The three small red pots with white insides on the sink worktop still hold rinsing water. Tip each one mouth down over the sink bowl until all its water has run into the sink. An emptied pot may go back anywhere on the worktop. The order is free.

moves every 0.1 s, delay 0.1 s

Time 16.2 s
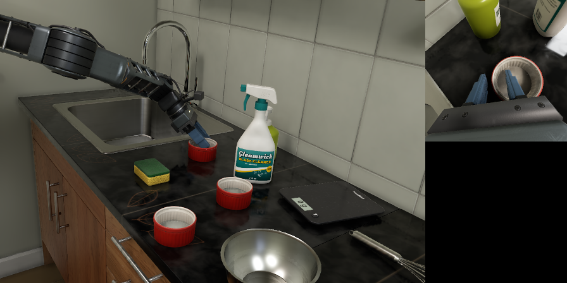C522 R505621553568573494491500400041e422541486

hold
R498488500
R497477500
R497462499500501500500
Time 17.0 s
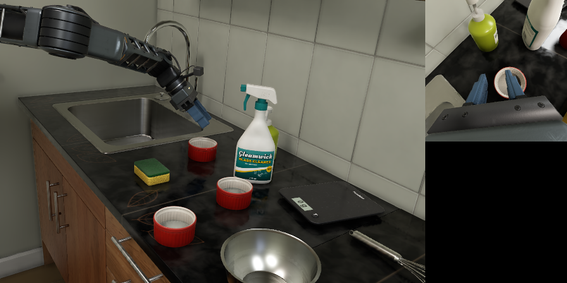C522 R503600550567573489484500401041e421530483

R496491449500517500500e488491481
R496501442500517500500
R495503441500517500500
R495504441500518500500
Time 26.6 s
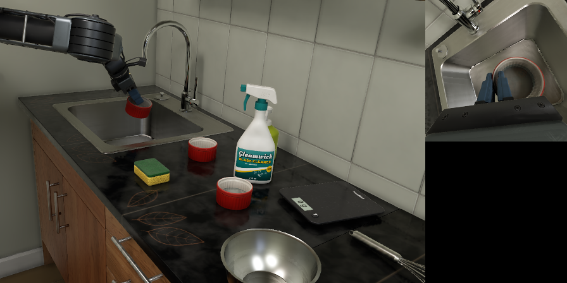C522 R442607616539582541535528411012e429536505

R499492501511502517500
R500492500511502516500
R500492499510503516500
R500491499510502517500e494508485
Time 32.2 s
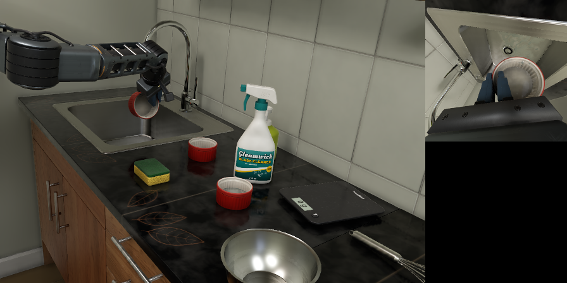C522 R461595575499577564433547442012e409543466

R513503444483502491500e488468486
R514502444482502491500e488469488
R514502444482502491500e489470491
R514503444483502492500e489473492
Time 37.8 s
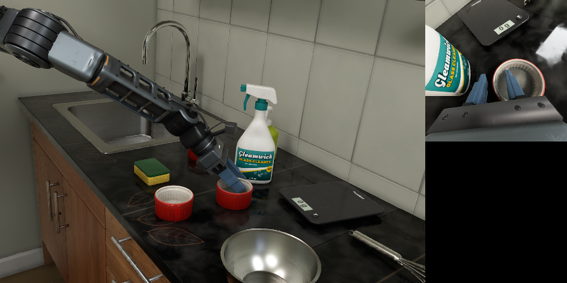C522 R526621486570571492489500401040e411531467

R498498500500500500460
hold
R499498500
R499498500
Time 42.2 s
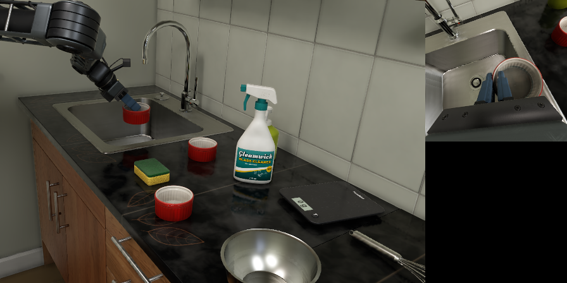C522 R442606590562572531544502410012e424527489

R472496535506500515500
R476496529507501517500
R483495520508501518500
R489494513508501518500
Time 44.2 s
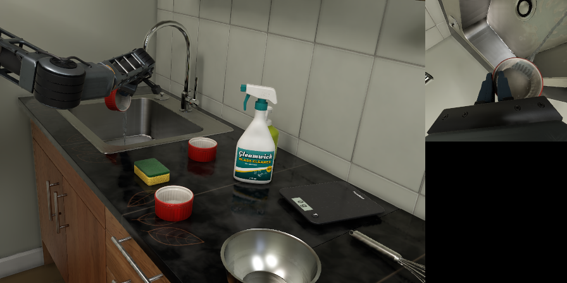C522 R430596607464558573478571433012e417557481

R502492498508501518500e492527504
R503492498508501518500
R503493498508501518500
R502493498508502518500
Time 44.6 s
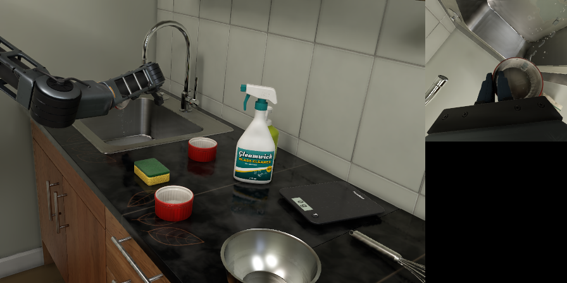C522 R432594607453538579457569441012e413569483

R502493498508502518500e491523506
R503493497508501518500e492520507
R504494497508501518500e490525510
R503494498508501518500e486532513
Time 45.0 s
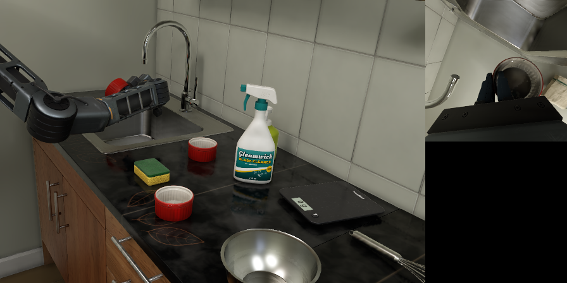C522 R433592606447516584438561450012e409579485

R503495498508501518500e483535515
R503496497507501518500e481536517
R502496497507501516500e481533517
R501497498506501513500e483526515
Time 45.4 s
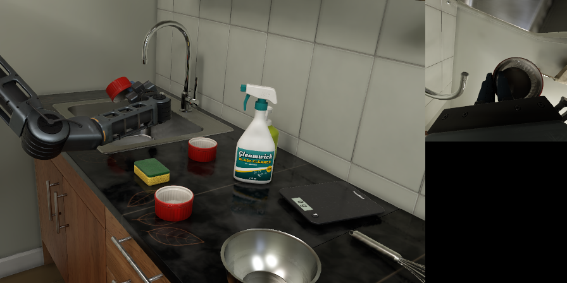C522 R435591605448493585423547457012e402593491

R501498499
hold
R499498499500500501500
hold
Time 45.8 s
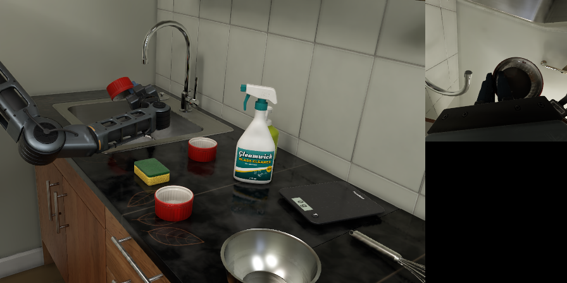C522 R436591605449485585419542459012e398600495

hold
R498498501497501496500
R497498502493501491500
R497498502490501488500
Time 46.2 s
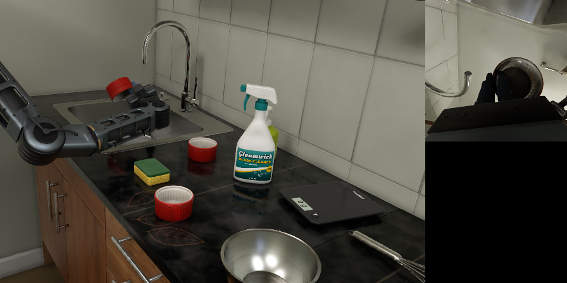C522 R435591605450489586420543458012e398600495

R497500501488501487500
R496500501487501486500
R497500500487500485500e513474486
R500500497488500485500
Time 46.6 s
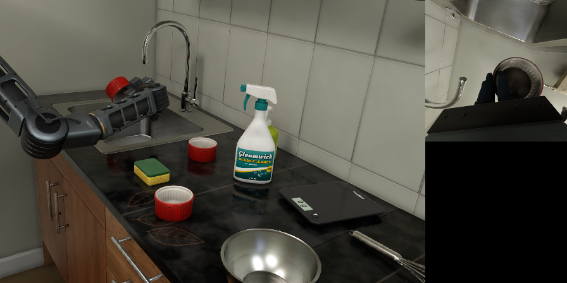C522 R434592606451514586429551451012e402592490

R504501492488501486500e512471484
R508501485488501486500e511469483
R513500479487501486500
R518500472487501485500
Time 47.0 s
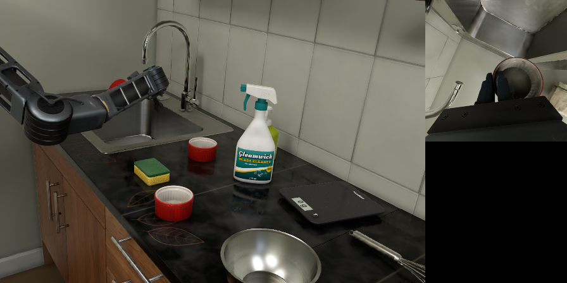C522 R437593602457539581441556442012e408580483

R521500467488501485500e504470482
R526500461488501485500e502469481
R529500456487501486500e500469481
R531501455487501486500e499471483
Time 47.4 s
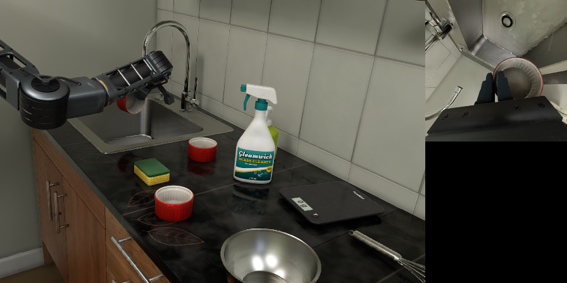C522 R448594587470562573453557432012e409567475

R530501455487501485500e498473484
R531501455487501485500e497475485
R531501454487501485500e496476486
R531501455488501486500e495478487
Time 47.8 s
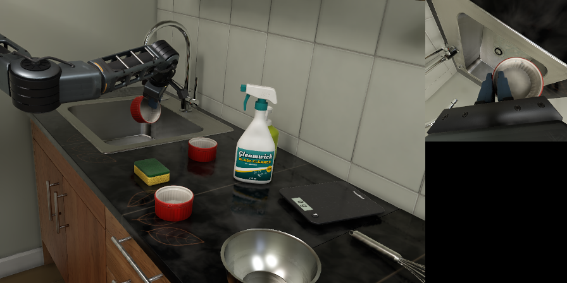C522 R462596568487579560465553423012e409556468

R532501453488501485500e495479488
R533501453487501485500e494483489
R532501453487501485500e494485490
R532502454487501486500e494486491
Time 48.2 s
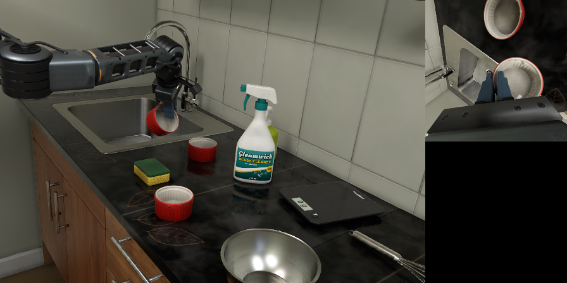C522 R477597549506589545475545414012e406548463

R533502454487501485500e496486493
R534501454488501485500e495488493
R533502453488501485500e494493493
R534502453488501485500e496494495
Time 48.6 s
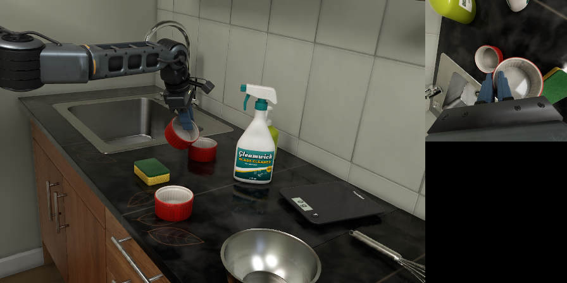C522 R492599530526592529483534407012e404542460

R534502453487501485500e495496495
R534501453487501485500e497499497
R534502453488502485500e498501498
R535503454488502484500e497503498
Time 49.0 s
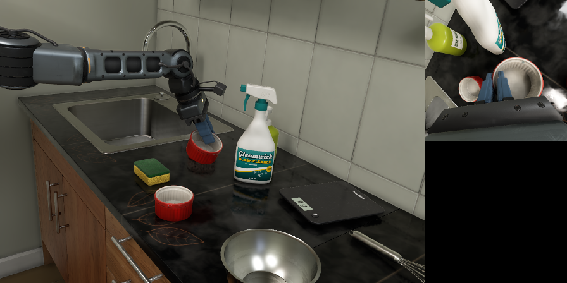C522 R508601510546588512488519403012e403541458

R534505455487501484500e499506500
R530512460488501485500
R525520467489501487500
R516526477492501490500
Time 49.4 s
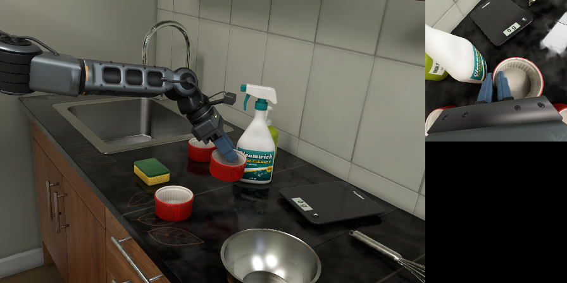C522 R522606492565576497490505401012e402544458

R509527486496501494500
R504524493
R501520498
R500514499
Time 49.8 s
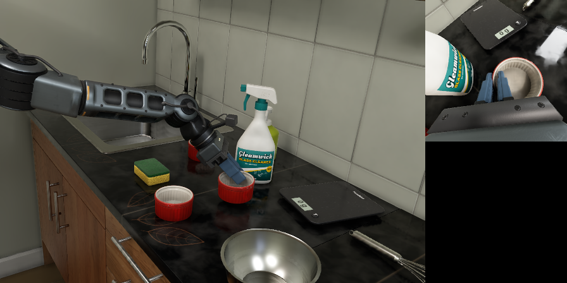C522 R526617487570571492489500401012e403553460

R499509500500500500528
R499503499
hold
hold
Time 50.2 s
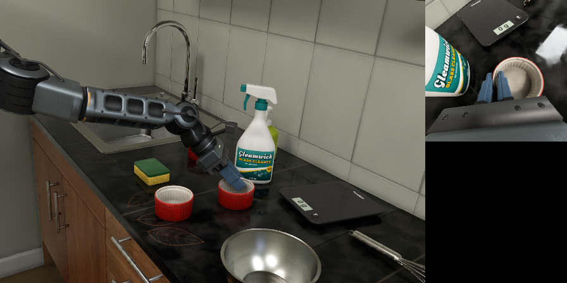C522 R526621486570571492489500401014e403555461

hold
hold
hold
hold
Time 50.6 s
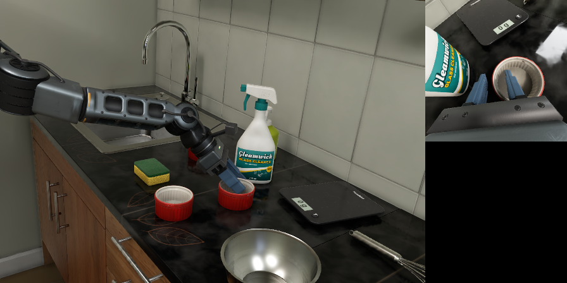C522 R526621486570571492489500401040e403556461

hold
R499498500
hold
hold
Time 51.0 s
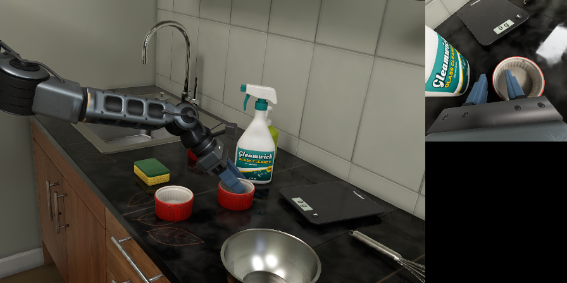C522 R526621486570571492489500401040e403556461

R498491500
R497483500
R496470500
R494460500
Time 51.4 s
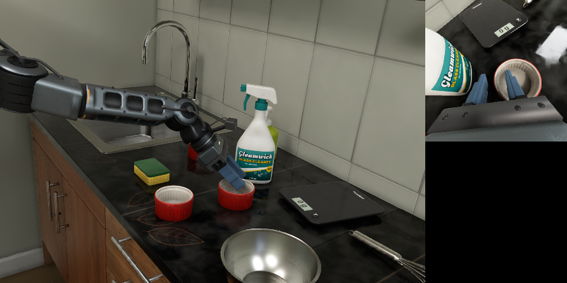C522 R526617487570571492489500401040e403554461

R491454502500503500500
R488453503500507500500
R487458504500510500500
R488466503500512500500e503479500
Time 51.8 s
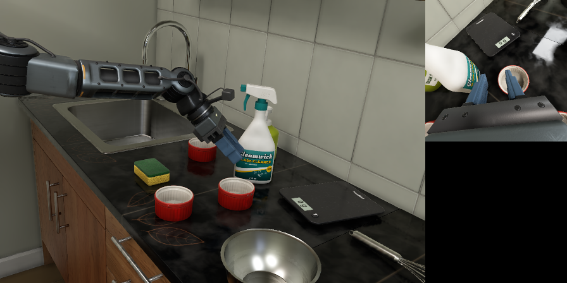C522 R522599488569571488482500402040e401545457

R490476502500511500500
R493483501500508500500
R496492500500504500500
hold
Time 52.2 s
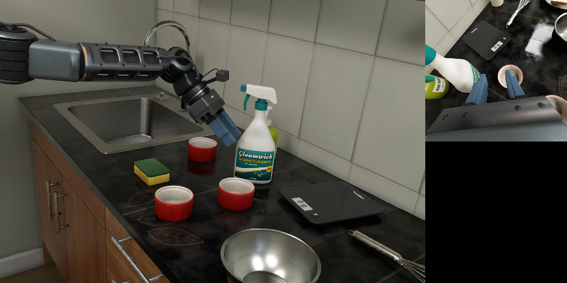C522 R519590488567571478469500405040e402538456

hold
hold
hold
hold
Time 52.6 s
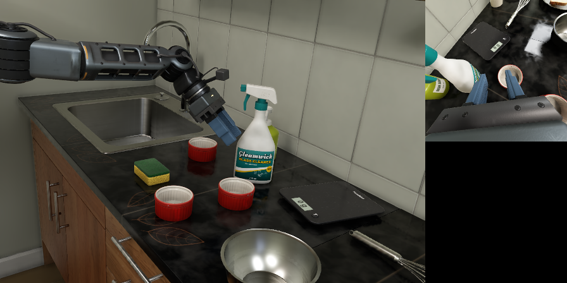C522 R519590488567571478469500405040e402538457

hold
hold
hold
hold
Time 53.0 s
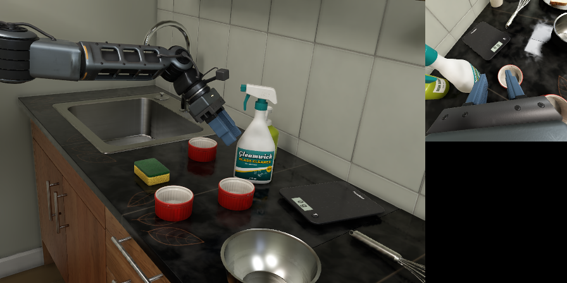C522 R519590489567571478469500405040e402538457

hold
hold
hold
hold
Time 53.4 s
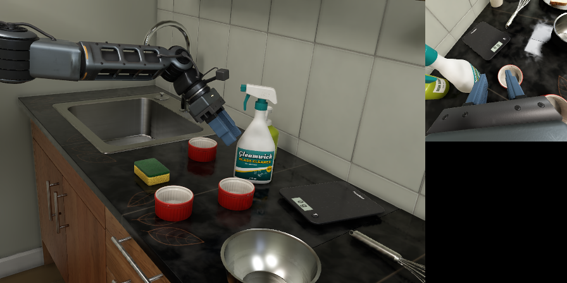C522 R519590489567571478469500405040e402538457

hold
hold
hold
hold
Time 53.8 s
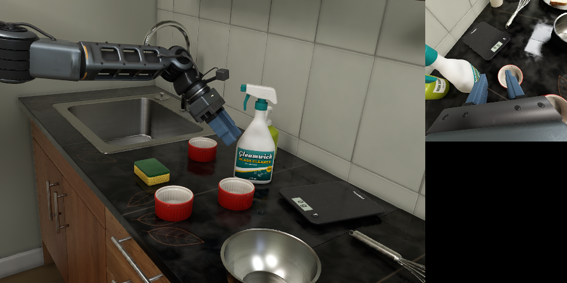C522 R519590489567571478469500405040e402538457

done
